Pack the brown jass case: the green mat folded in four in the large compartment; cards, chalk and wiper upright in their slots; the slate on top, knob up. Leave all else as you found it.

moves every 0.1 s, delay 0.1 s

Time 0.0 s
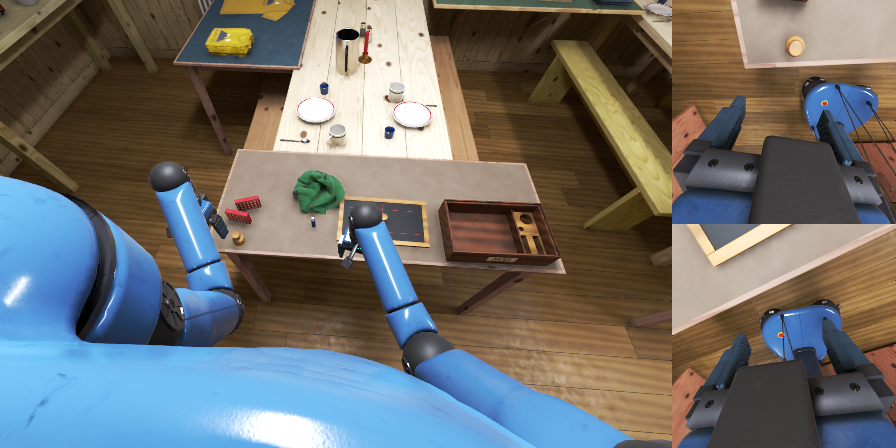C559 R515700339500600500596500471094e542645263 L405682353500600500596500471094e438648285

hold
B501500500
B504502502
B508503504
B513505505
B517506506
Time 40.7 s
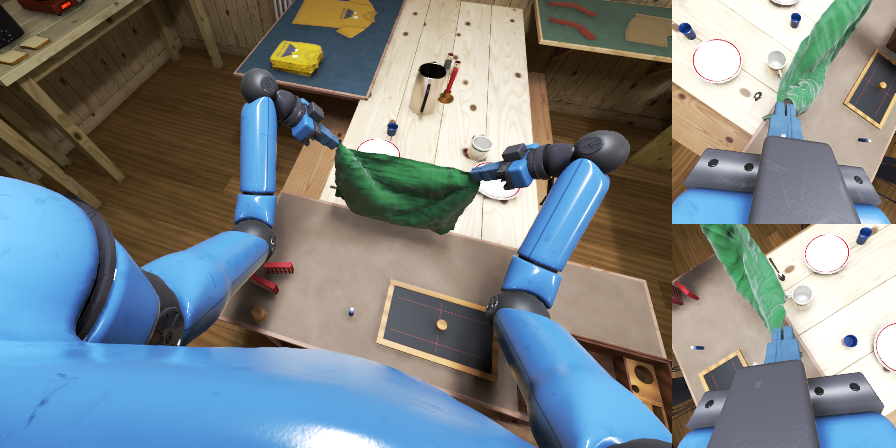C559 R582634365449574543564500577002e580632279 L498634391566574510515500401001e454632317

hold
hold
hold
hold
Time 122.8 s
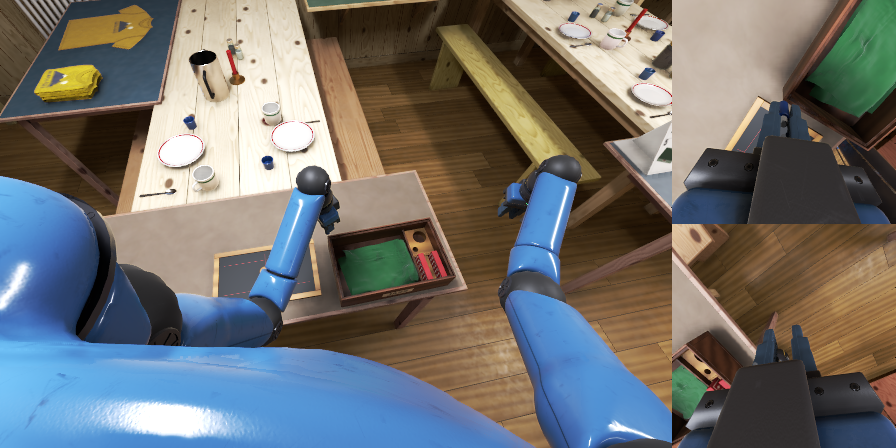C559 R625679366504598517598500479022e585625286 L495684357511599507554500416013e458650281

L555502500500509500500
L555501498501509499500
L555501496500508499500
L555501494500508499500
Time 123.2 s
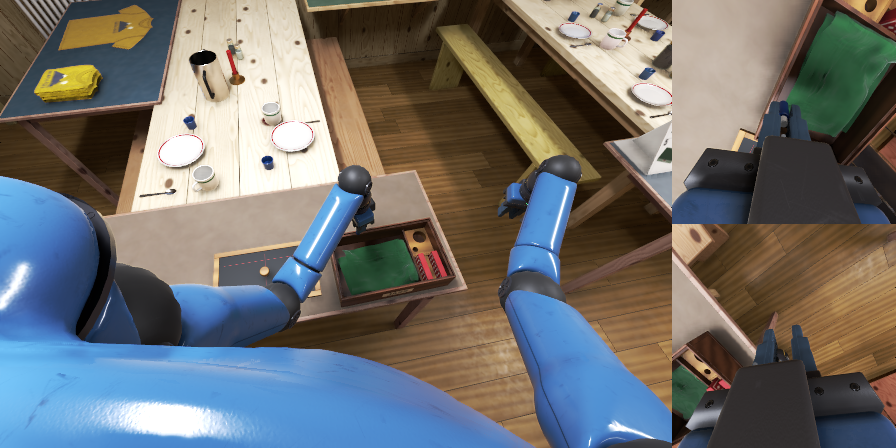C559 R625679366504598517598500479022e584625286 L519685357512599506543500410013e468647288

L554501493500508499500
L553501492500508499500
L553501491500508500500
L551501492500508500500
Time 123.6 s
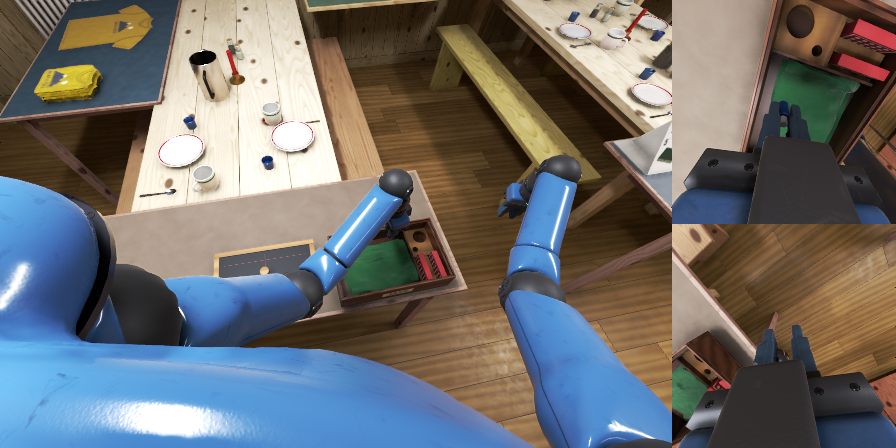C559 R625679366504598517598500479022e584625286 L542685354513599504531500405013e480641293

L547500493500508499500
L536500494500506499500
L524500496500504499500
L511499498
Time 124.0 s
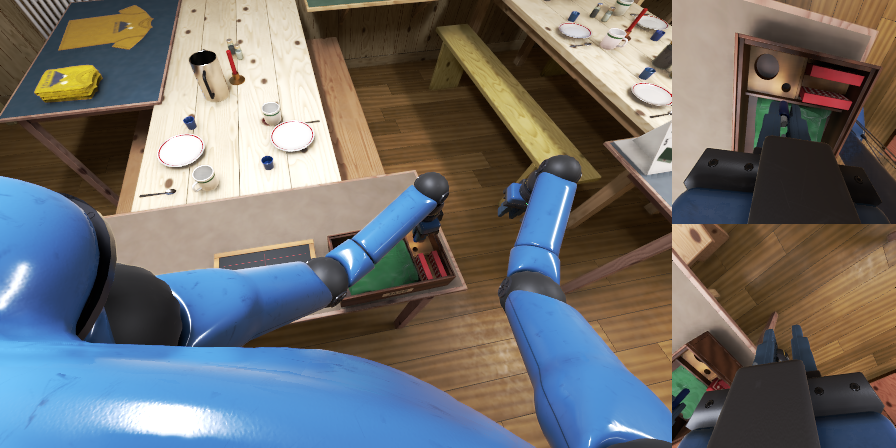C559 R624679366504598517598500479022e584625286 L561686351513599503522500402013e492634297

L503499499
hold
hold
L499507500
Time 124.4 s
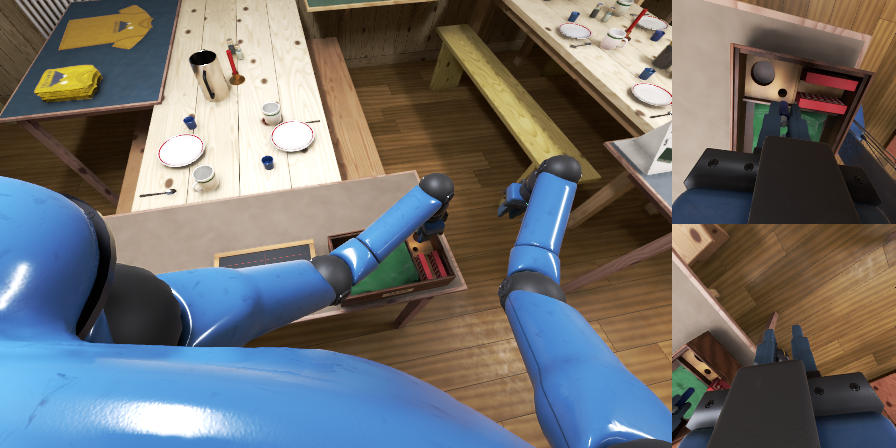C559 R625679366504598517598500479022e585625286 L563686350514599503521500402013e494633297

L500516500
L500521500
L500522500
L500519500
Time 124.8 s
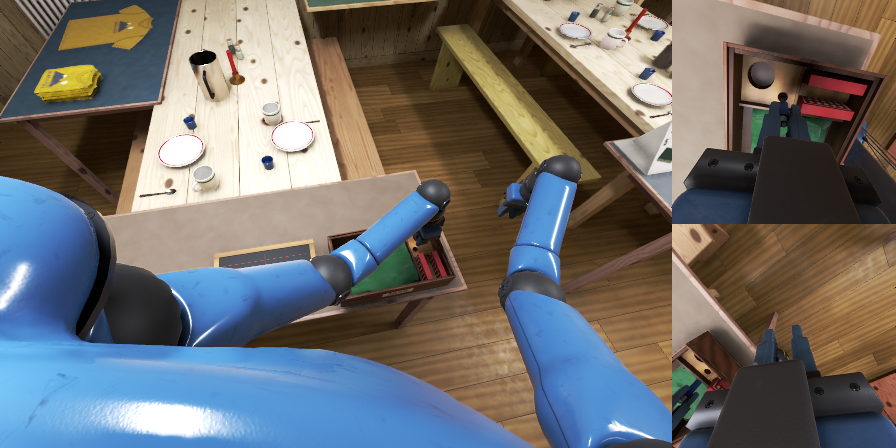C559 R625679366504598517598500479022e584625286 L563693351514599503521500402013e494633297

L500514500
L500510500501500500500
L500509500
L499509499
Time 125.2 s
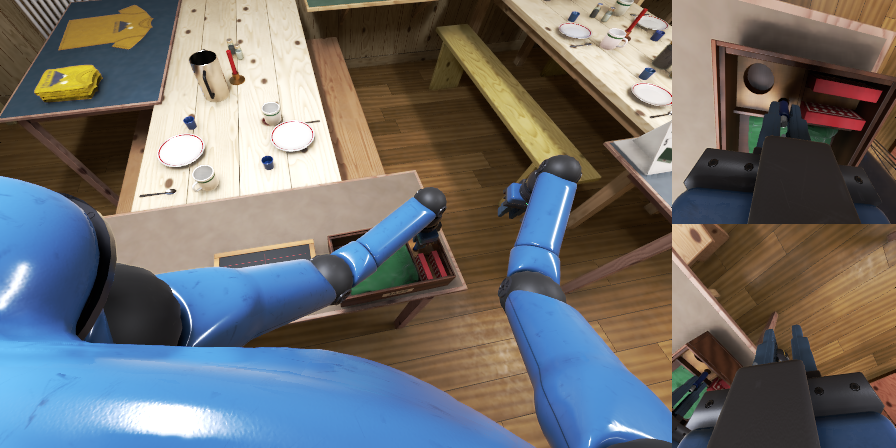C559 R625679366504598517598500479022e584625286 L563699351514599503521500402013e494632297

L500507500
L500504500
hold
hold
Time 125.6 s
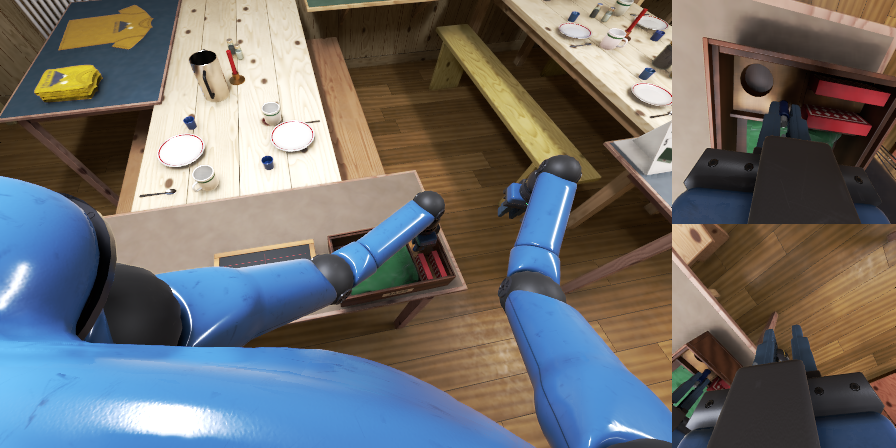C559 R625679366504598517598500479022e584625286 L563702351514599503521500402013e494632297

L500504500
L499509500
L499510500
L500509500500500500506
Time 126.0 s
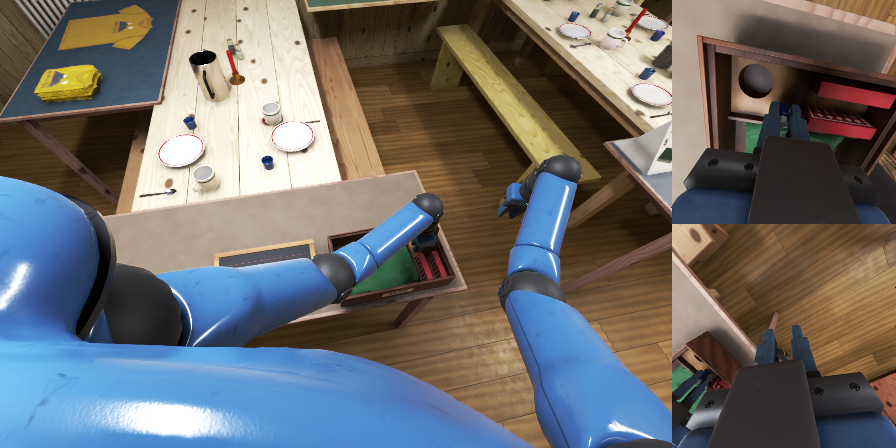C559 R625679366504598517598500479022e584625286 L563705351514599503521500402013e495632298

L500505499
hold
hold
L500499500
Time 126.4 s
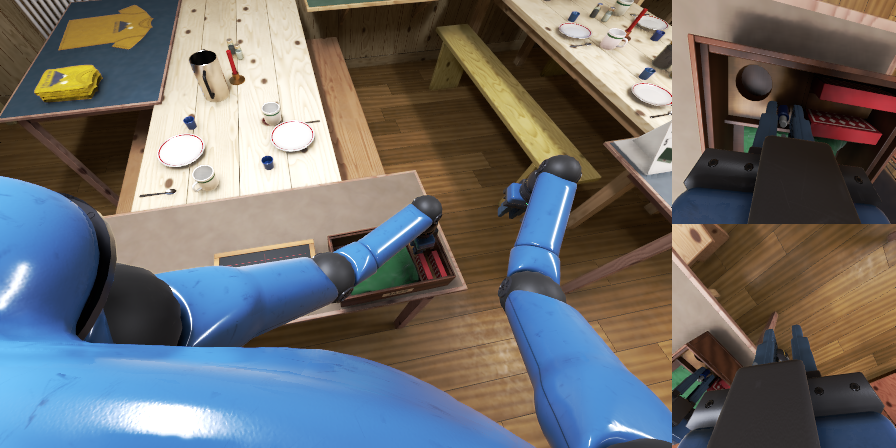C559 R625679366504598517598500479022e584625286 L563706351514599503521500402019e495631298

L500492500
L499484500
L496478499
L492474498
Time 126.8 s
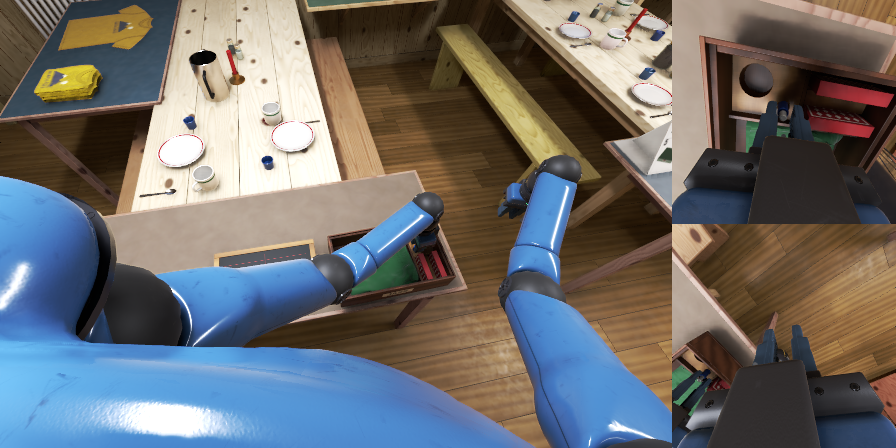C559 R625679366504598517598500479022e584625286 L562702350514599503521500402019e494632297

L485469496500499500500
L477467496500497500537
L465477499500492500500
L454489502500487501500
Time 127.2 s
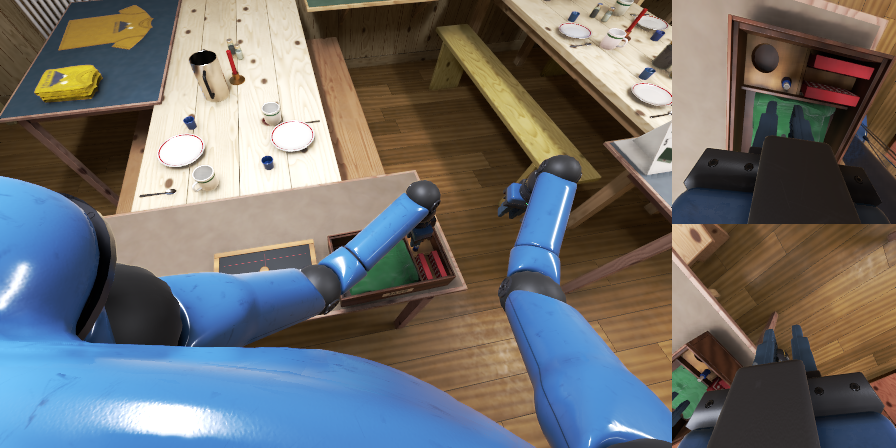C559 R625679366504598517598500479022e584625286 L554689349514599504524501403019e488637294

L447498503501485501500
L445501504501484500500
L445503504501483500500
L445503504501483501500
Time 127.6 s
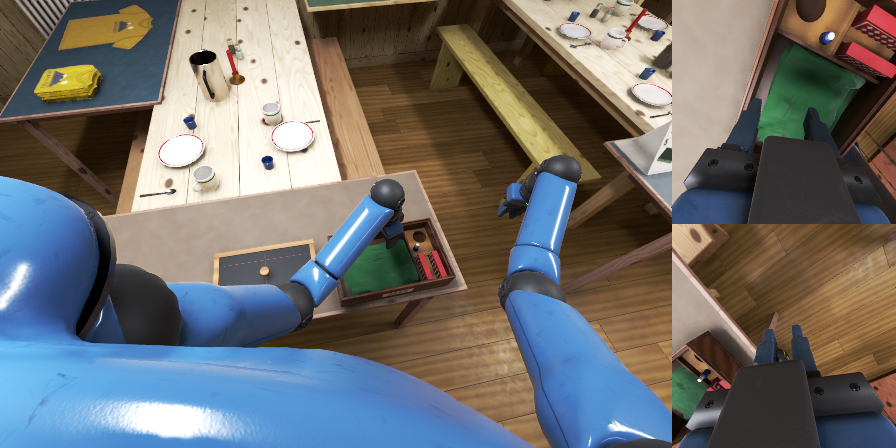C559 R625679366504598517598500479022e585625286 L532687351513599508546502411056e475645287

L445503504501483501500
L446502504501483500500
L446502503501483500500
L446502503501484501500
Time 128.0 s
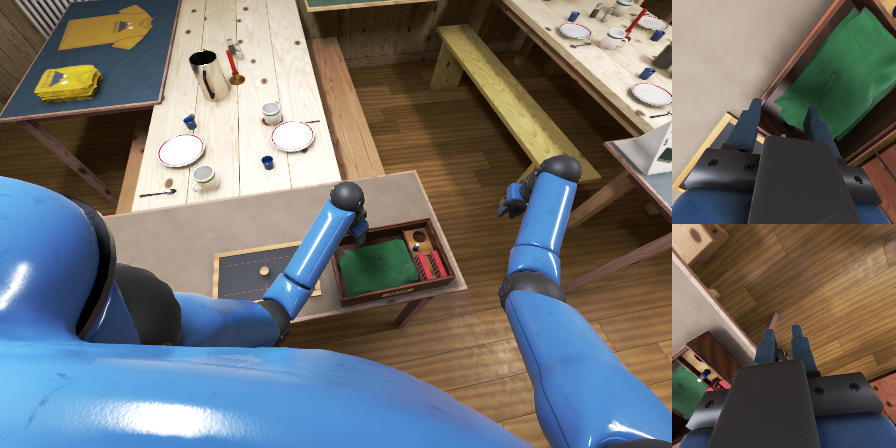C559 R625679366504598517598500479022e584625286 L508688352510599513567503426056e463650279

L445503502501483501500
L445503500502483501500
L446502498502483501500
L446502497501483500500
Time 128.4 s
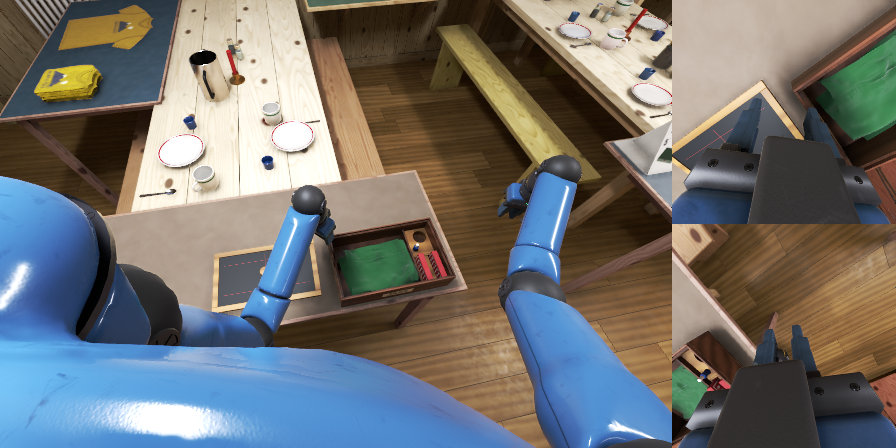C559 R625679366504598517598500479022e585625286 L484690353506598517584505445056e455652271

L446502495501482500500
L446502494501482501500
L446503492501483501500
L446503490502483501500
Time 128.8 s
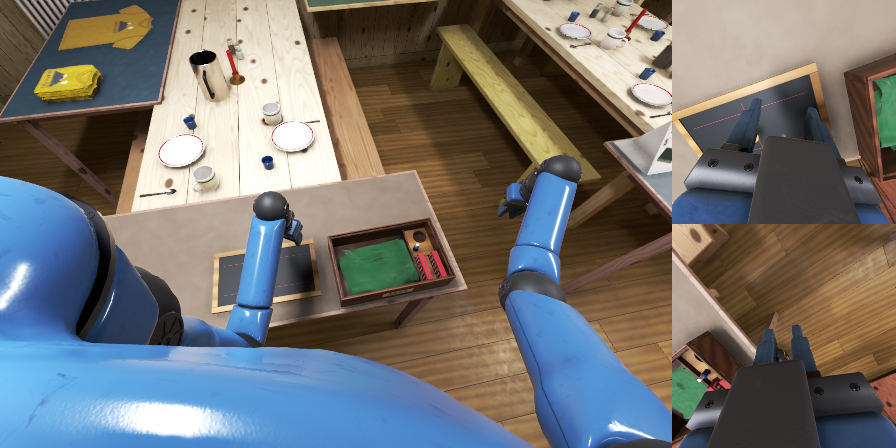C559 R625679366504598517598500479022e585625286 L460691350501598519595505470056e451653263

L447502489502482501500
L447502488501482501500
L447502487501482501500
L447503486501482501500
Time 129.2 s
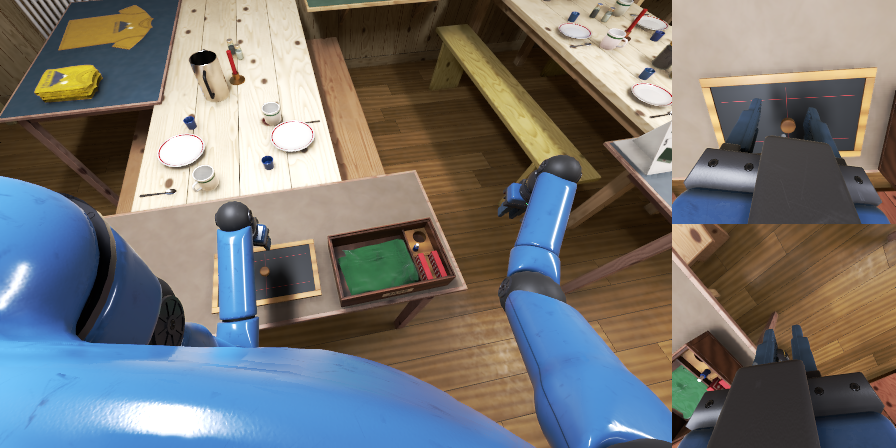C559 R625679366504598517598500479022e585625286 L436692345496598521600505496056e451653257

L447503484501482501500
L448503483501483501500
L448502482501483501500
L448502480501482501500
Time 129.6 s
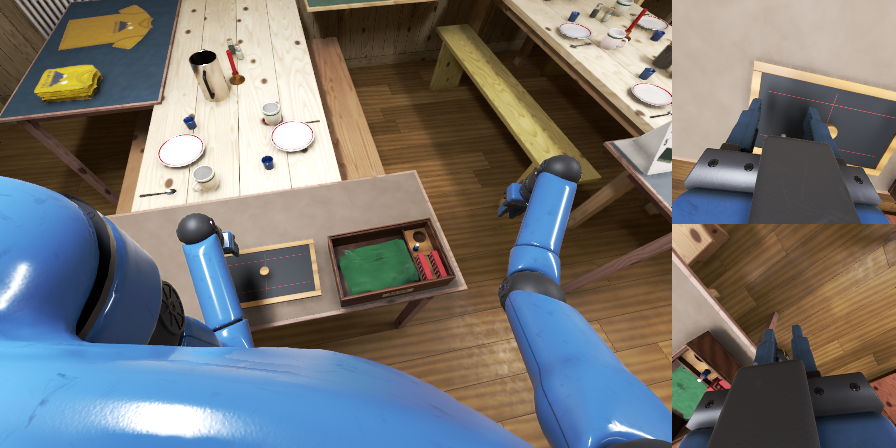C559 R625679366504598517598500479022e585625286 L413693338490597520597505523056e453652255

L449502479501482501500
L450503478501482500500
L450503476501483500500
L451502475501483501500
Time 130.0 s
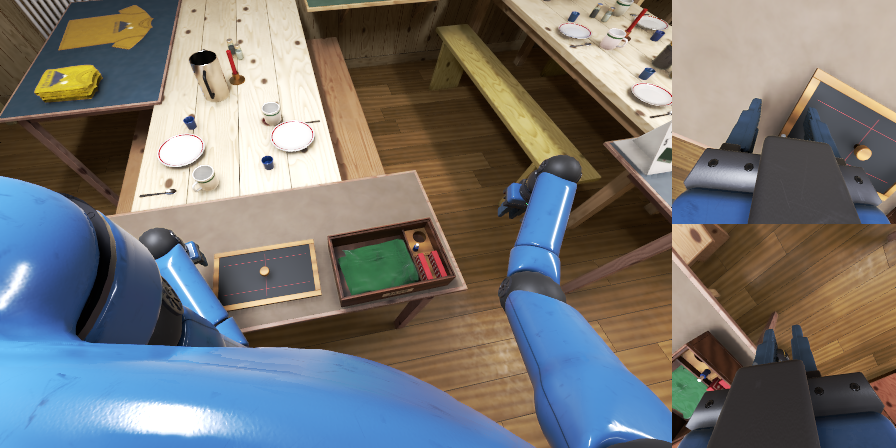C559 R625679366504598517598500479022e584625286 L391694328485597519587504548056e452653258

L452502473501483501500
L452502472501482501500
L453502470501482501500
L454502469501483501500
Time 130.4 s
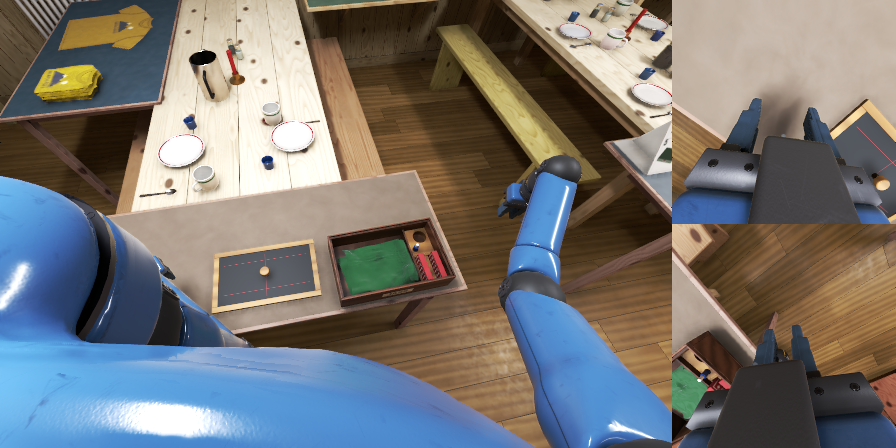C559 R625679366504598517598500479022e584625286 L371695316480597516572503570056e448653262

L455502469501484500500
L455502468501483500500
L455502467500483501500
L455502467500484501500
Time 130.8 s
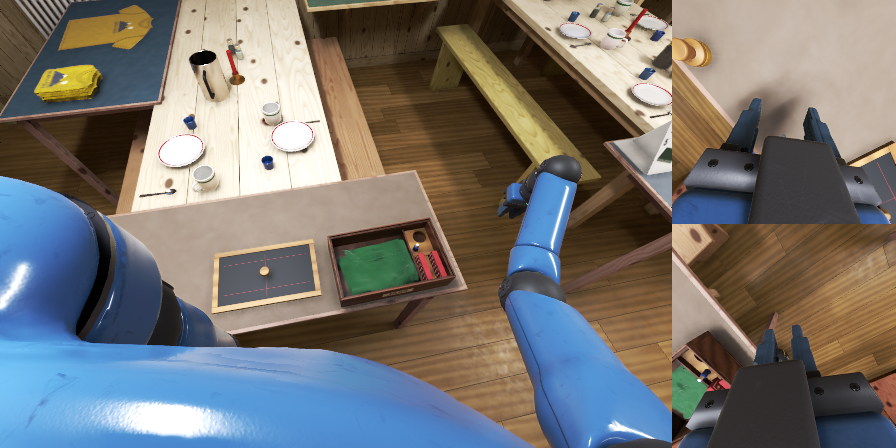C559 R625679366504598517598500479022e585625286 L351696301476596512552502586056e440652265

L455502467501483500500
L456502467501483500500
L458502469501484501500
L462501471501485501500
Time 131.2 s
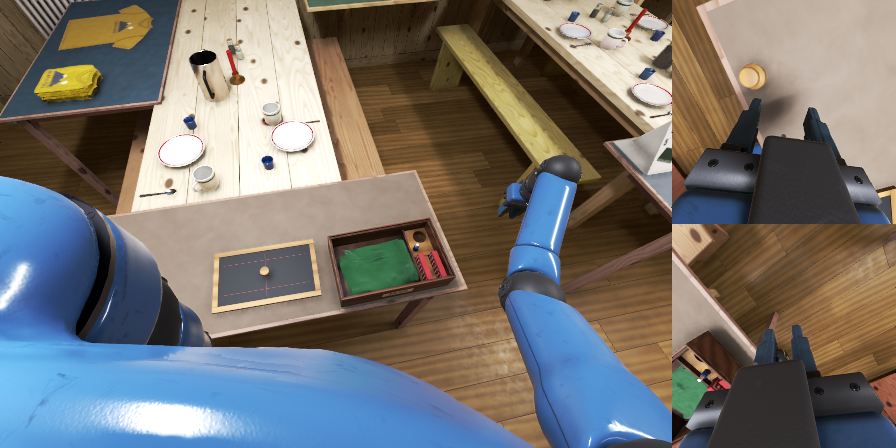C559 R625679366504598517598500479022e585625286 L332697287474596507529500596056e427649266

L471501478500489500500
L480500485500493500500
L490500493500496501500
hold
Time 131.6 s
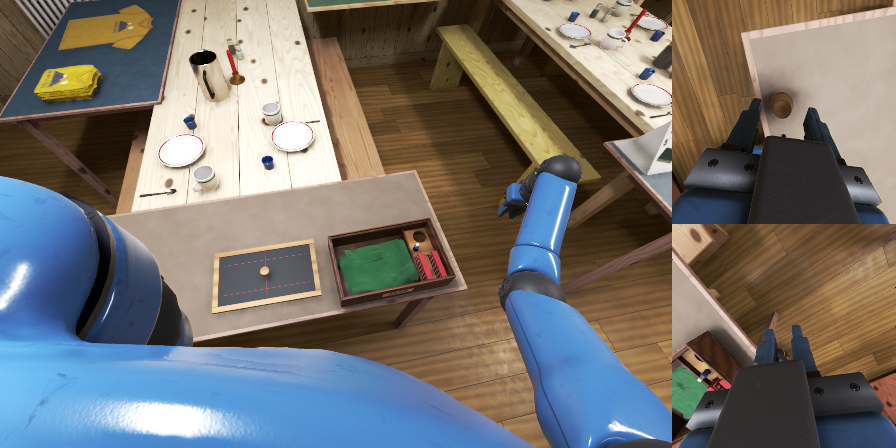C559 R625679366504598517598500479022e585625286 L321698278473596504514500599056e416646265

hold
hold
L501506501
L502513501500501500500
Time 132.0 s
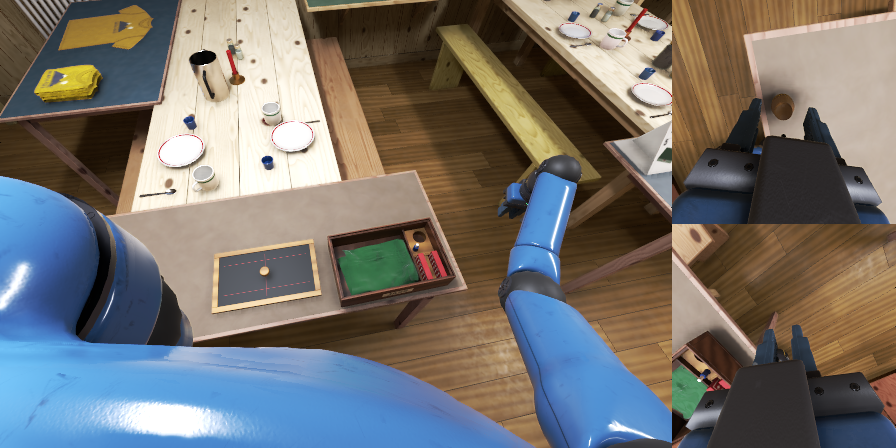C559 R625679366504598517598500479022e584625286 L320698278472596504513500599056e416646265

L503516501
L502516501
L501516500
L501513500
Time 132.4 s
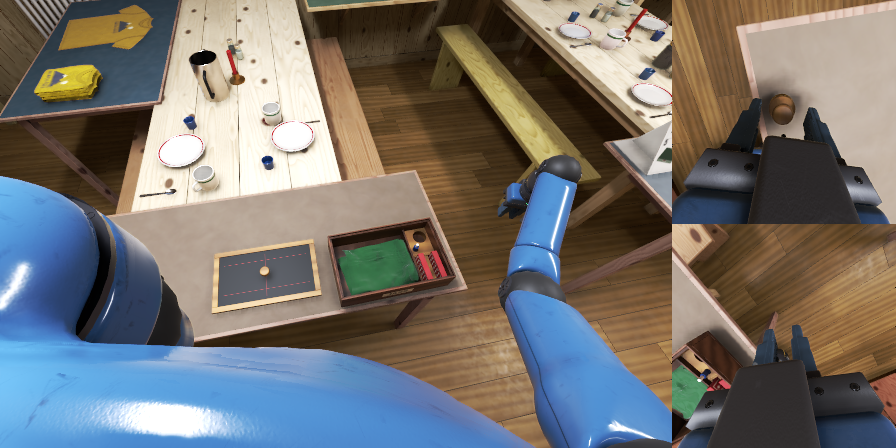C559 R625679366504598517598500479022e585625286 L321705279472596504514500599056e417646265

L501507500
L500502500
hold
L500499500500500500495
hold
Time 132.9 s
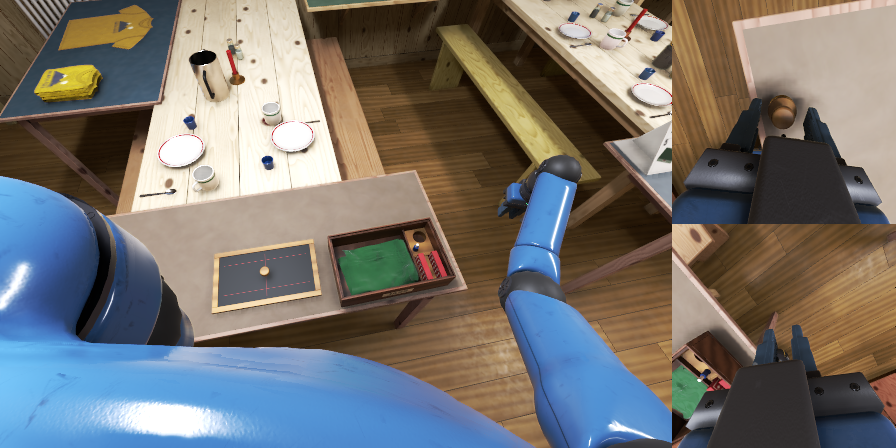C559 R625679366504598517598500479022e585625286 L322708279472596504514500599056e417646265

hold
L500500499
L500500499500500500495
hold
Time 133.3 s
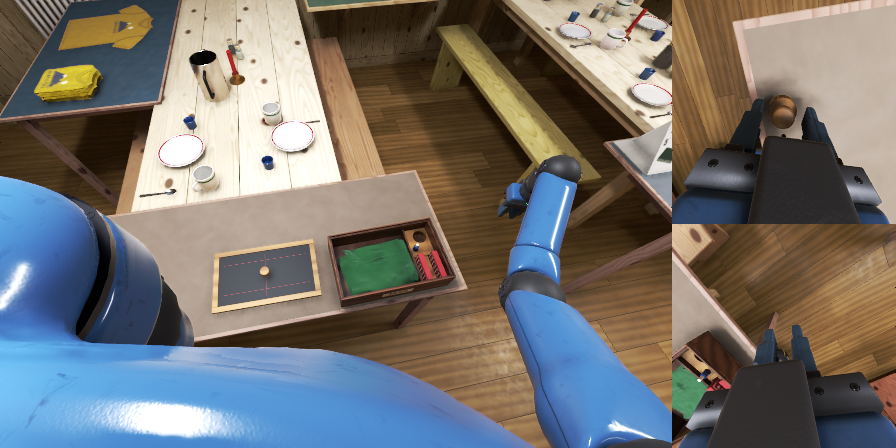C559 R625679366504598517598500479022e585625286 L322708279472596504514500599047e417646265

L500500500500500500495
hold
L500500500500500500495
hold
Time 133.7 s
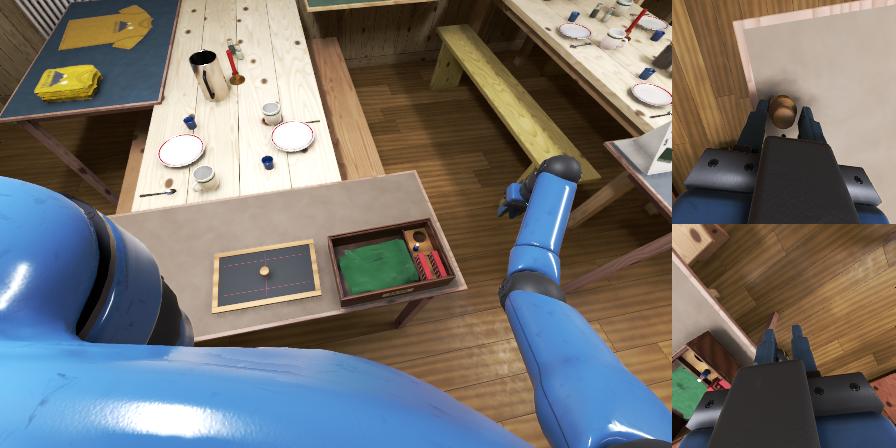C559 R625679366504598517598500479022e585625286 L322708279472596504514500599037e417646265

L500499500500500500495
hold
L500500500500500500495
hold
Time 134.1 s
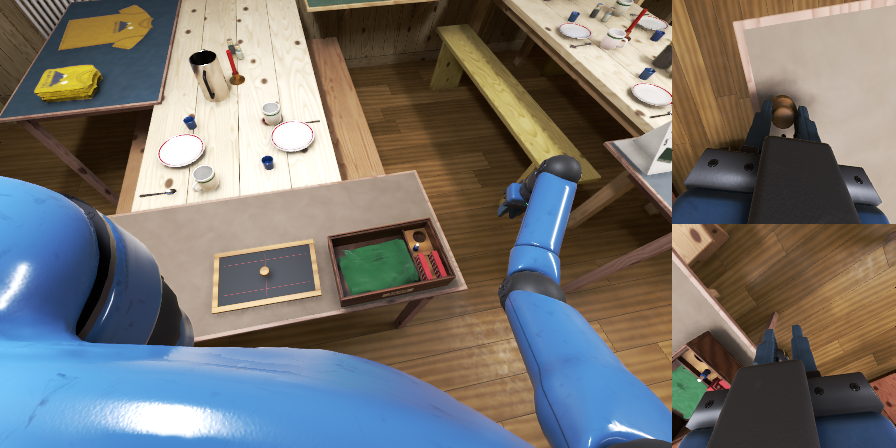C559 R625679366504598517598500479022e585625286 L322708279472596504514500599027e417646265

L500500500500500500495
hold
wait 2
L501491500500502500495
L502481501500505500500
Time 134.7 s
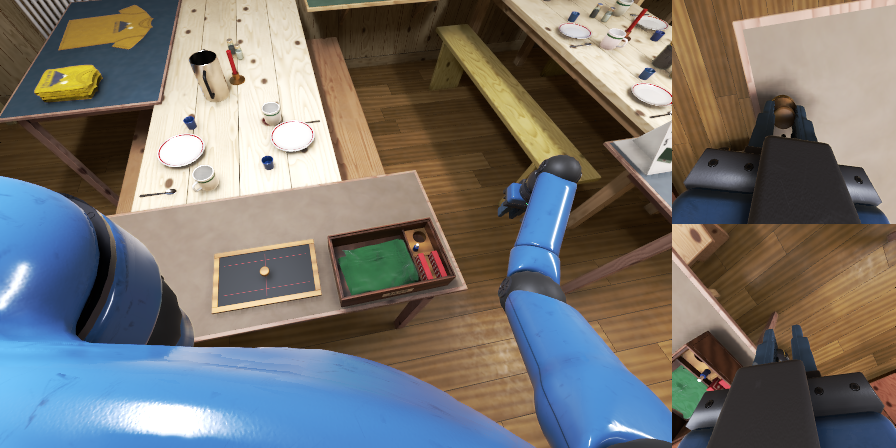C559 R625679366504598517598500479022e585625286 L322708279472596504514500599025e417646265

L506473502500511500500
L510468503500517500500
L513463505500522500500
L517460508500525499500
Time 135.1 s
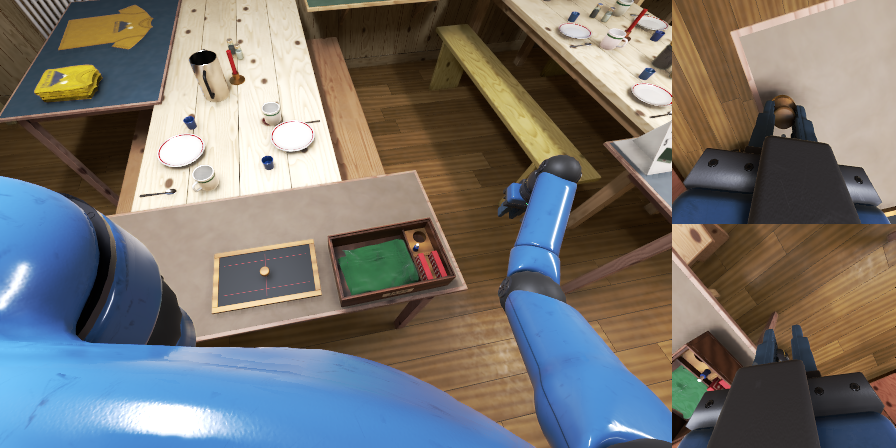C559 R625679366504598517598500479022e585625286 L324697280473596508530500595025e419647264

L524464515500526499500
L532472522500524500500
L538484529500520500500
L541494532500516499500
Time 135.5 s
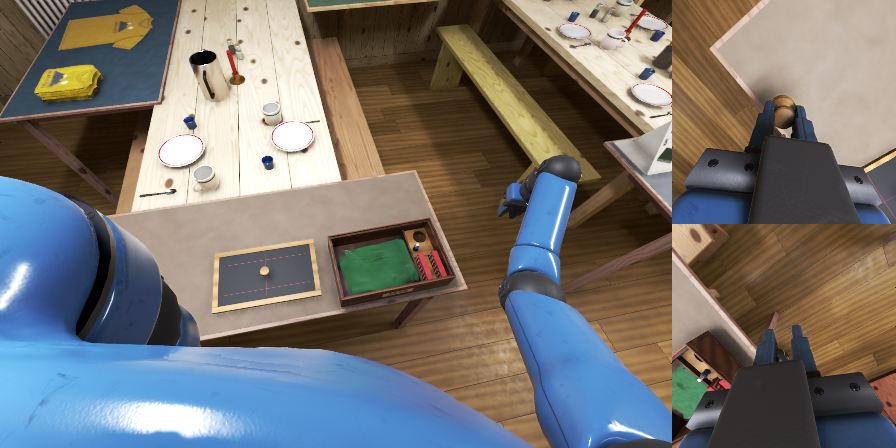C559 R625679366504598517598500479022e585625286 L335682286478596517563500578025e424648264

L543499534500513499500
L543501534500512499500
L542501534501512500500
L542501534501513500500
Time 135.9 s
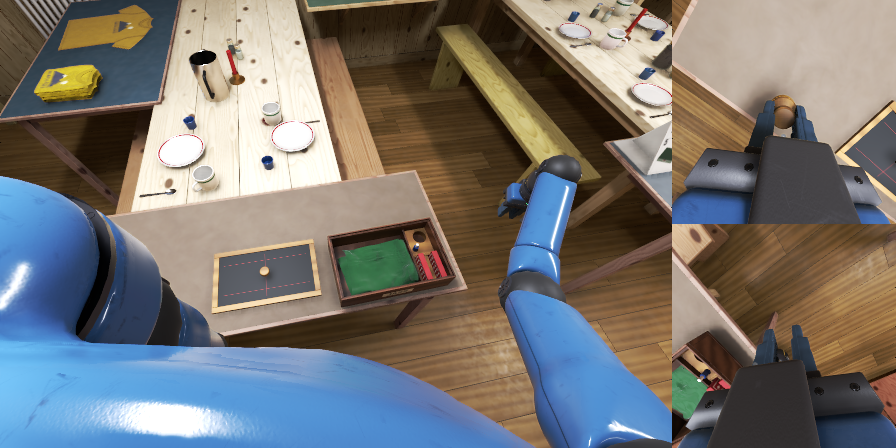C559 R625679366504598517598500479022e584625286 L353680300483596521578501563025e435651265

L542501534500513499500
L542501534500512499500
L543501533501512500500
L544501532501512500500
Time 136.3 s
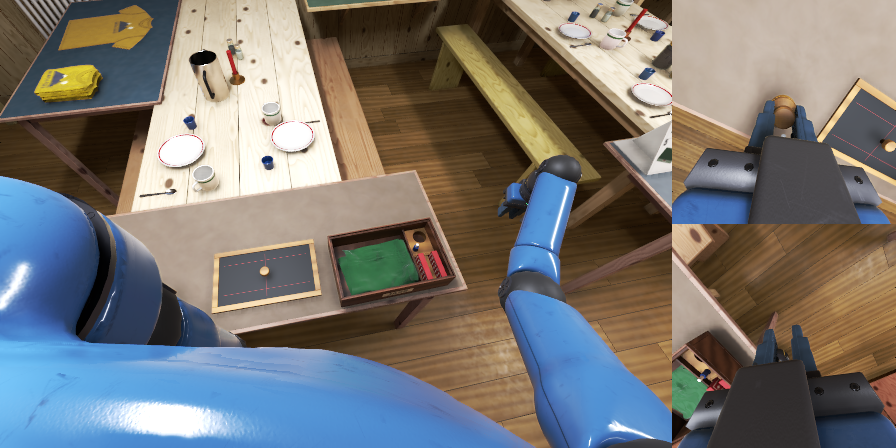C559 R625679366504598517598500479022e584625286 L371681315487596524588500547025e444652264

L544501531500513499500
L545501530500513499500
L546501529501512500500
L547501527501512500500
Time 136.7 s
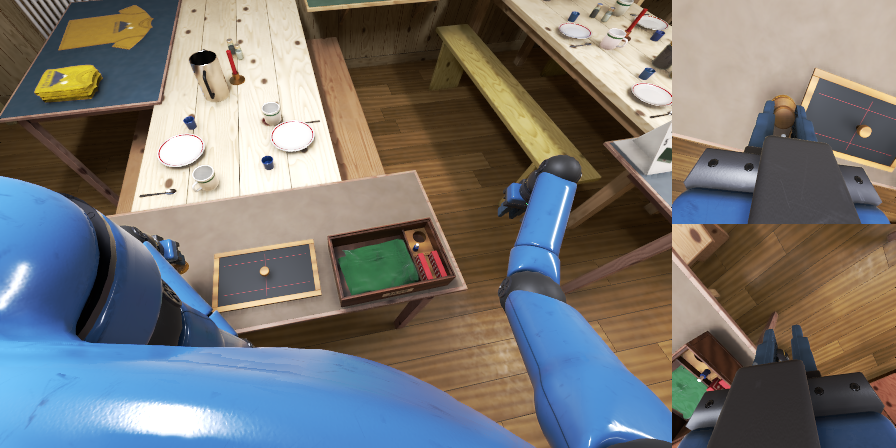C559 R625679366504598517598500479022e584625286 L391681329492596526596501529025e449653261

L548501526500513499500
L548501525500513499500
L548501523501513499500
L549501522501513499500
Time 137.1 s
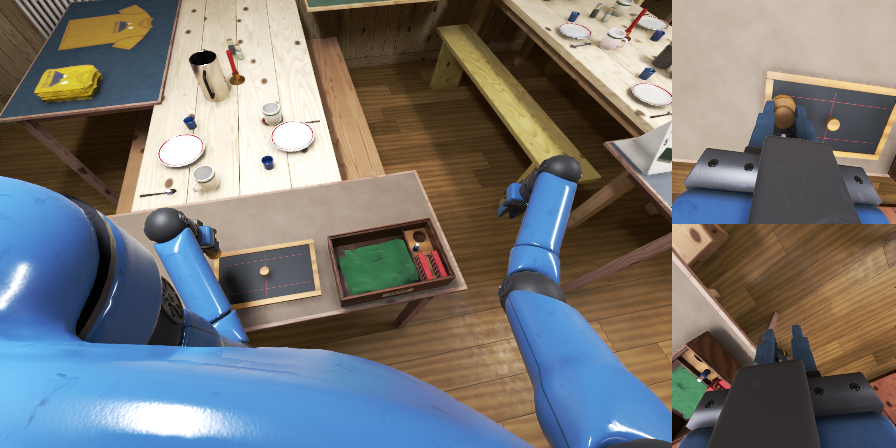C559 R625679366504598517598500479022e584625286 L412682340496596527599501510025e451653259

L551501521500513499500
L551501520500513499500
L551501518500513500500
L551501518501513500500
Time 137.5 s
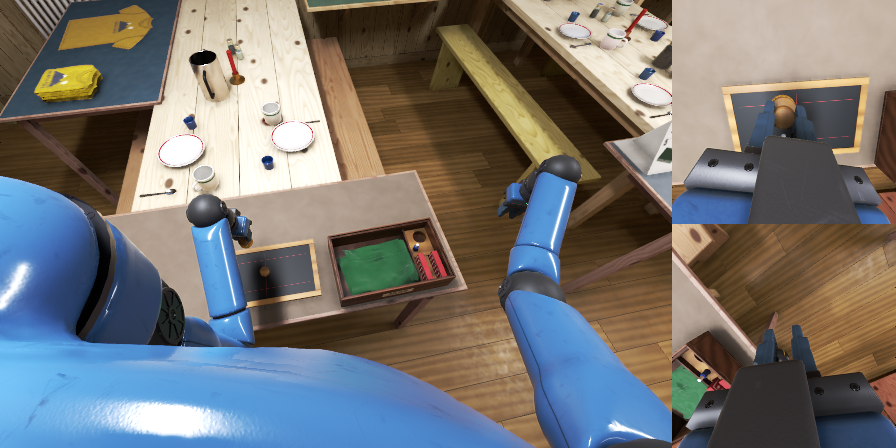C559 R625679366504598517598500479022e584625286 L434682349502596527600500491025e450653260

L552501517501513499500
L553501516500513499500
L553501514500513499500
L553501513500513499500
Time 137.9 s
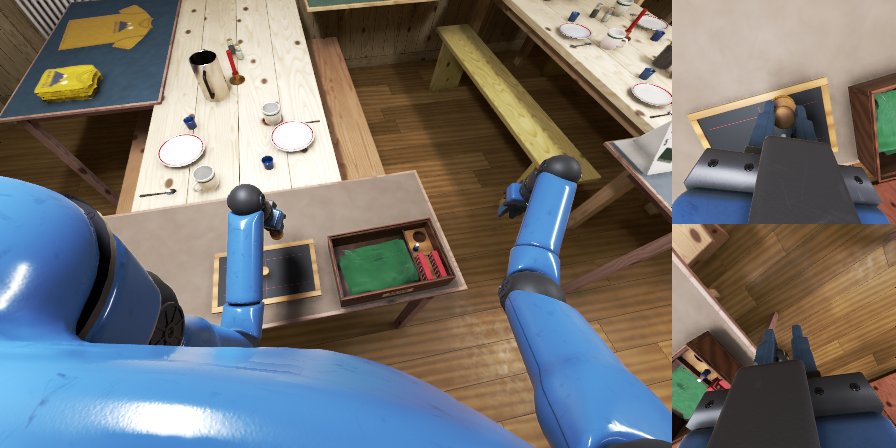C559 R625679366504598517598500479022e584625286 L456683356507596526596501471025e451653265

L553501511500513499500
L554500510500513499500
L554500508500513500500
L554501507500513500500
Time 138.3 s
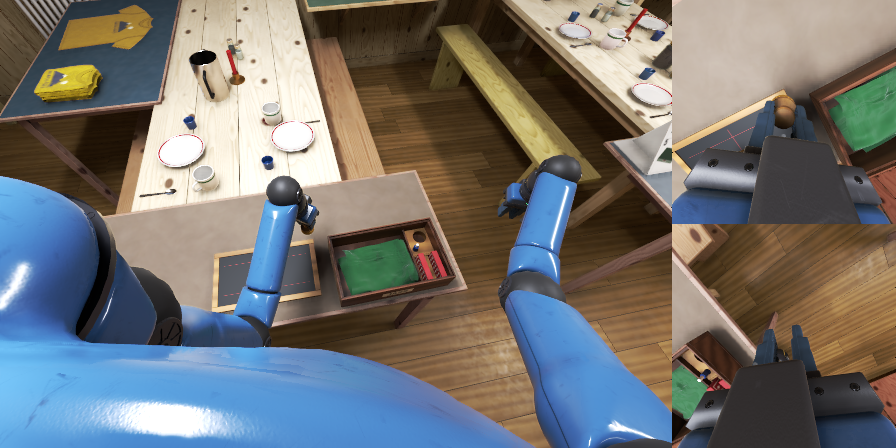C559 R625679366504598517598500479022e584625286 L479683361513596524588500453025e454652273

L554501505500512499500
L554500503500512499500
L554500502500513499500
L554500501500513499500
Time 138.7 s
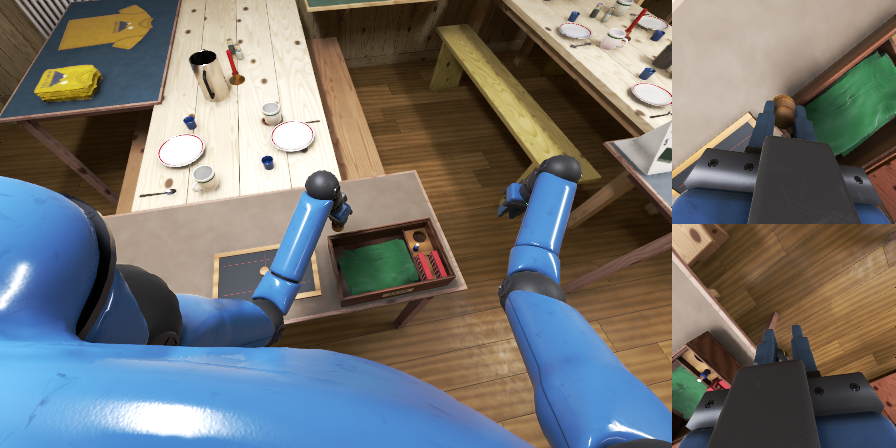C559 R625679366504598517598500479022e584625286 L503684363517596521578500437025e460650281

L554500499500512499500
L554501498500512500500
L554501499501512500500
L554500498500512499500
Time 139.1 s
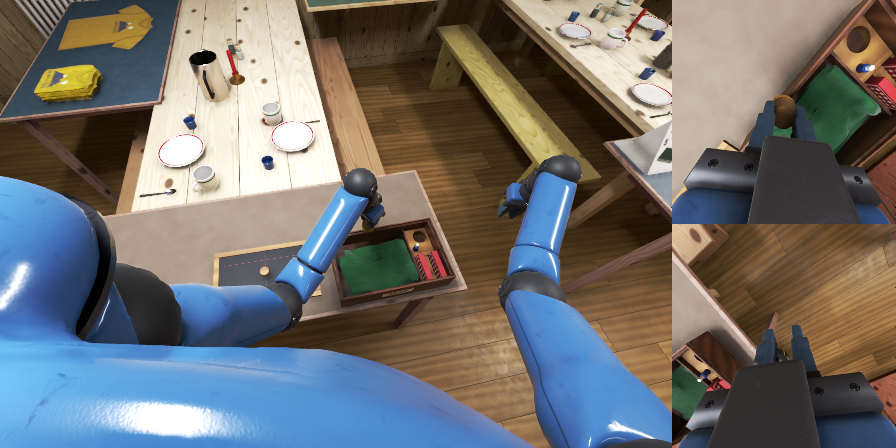C559 R625679366504598517598500479022e584625286 L527684363520596518565500424025e470646288

L553500498500512499500
L553500498500512500500
L551500498500512500500
L546500499500511499500
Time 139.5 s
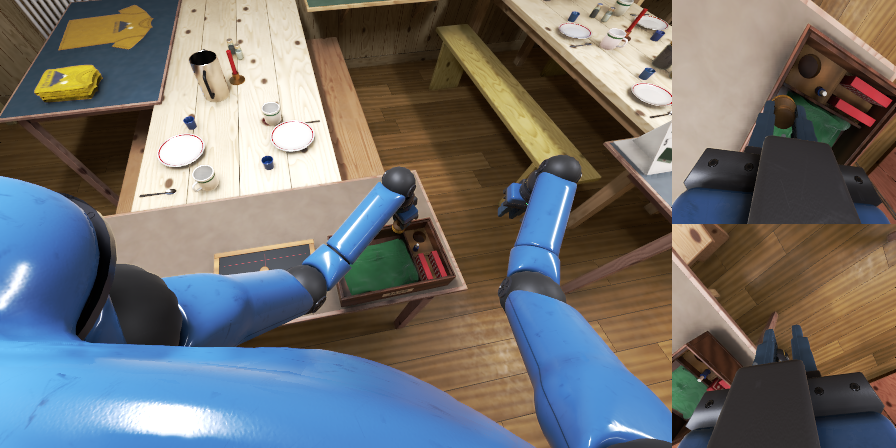C559 R625679366504598517598500479022e584625286 L551685362523596514550500413025e483639296

L535499499500508499500
L523499499500505499500
L511499500
L502500500500501500500
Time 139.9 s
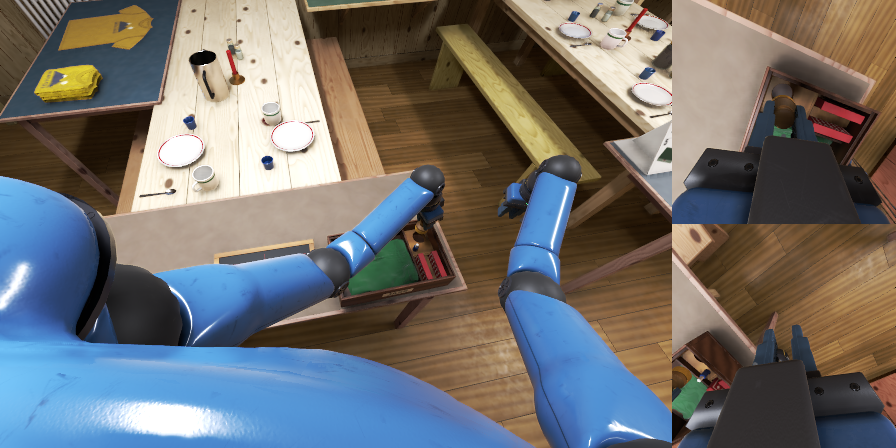C559 R624679366504598517598500479022e584625286 L566685361525596510538500408025e493631301

hold
hold
L499507500
L499515500
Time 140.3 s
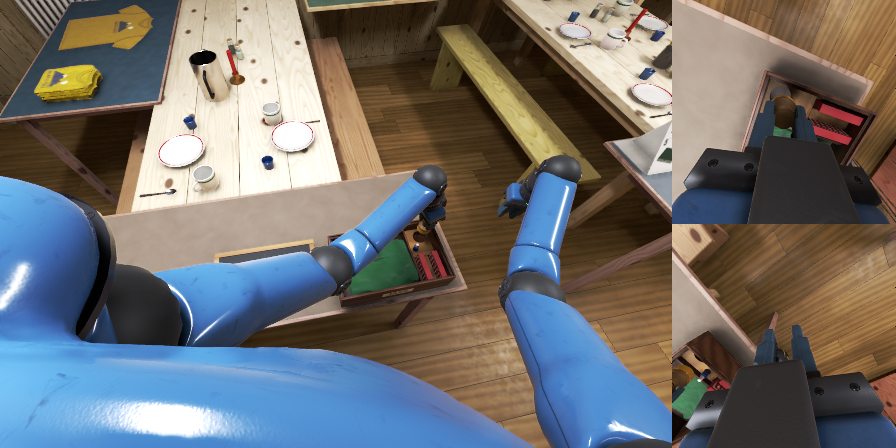C559 R625679366504598517598500479022e585625286 L567685362526596510537500407025e494630301

L500520500
L501522501
L501519501
L500514501
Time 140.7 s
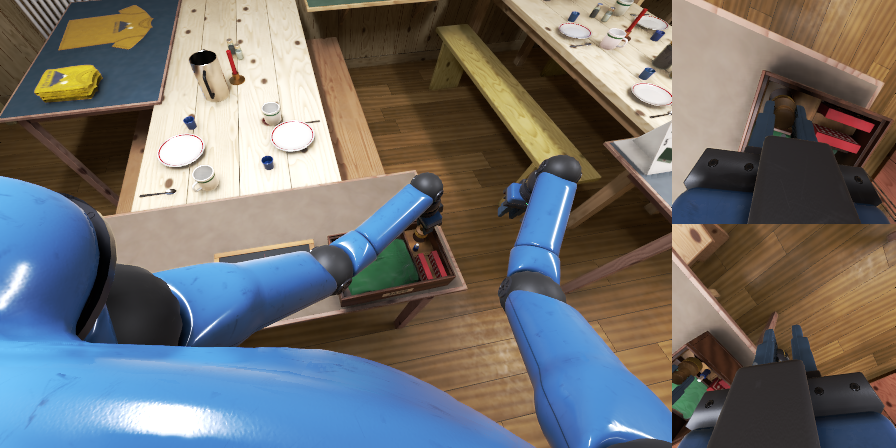C559 R625679366504598517598500479022e584625286 L567693362525596510537500407025e494630301

L500510501
L500509500
L500509500
L500507500
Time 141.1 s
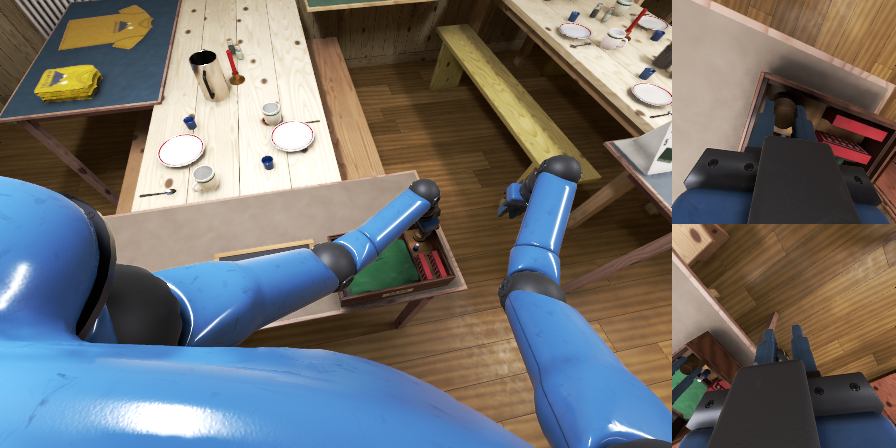C559 R625679366504598517598500479022e584625286 L568699362525596510537500407025e495629302

L500503500
hold
hold
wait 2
L499505500
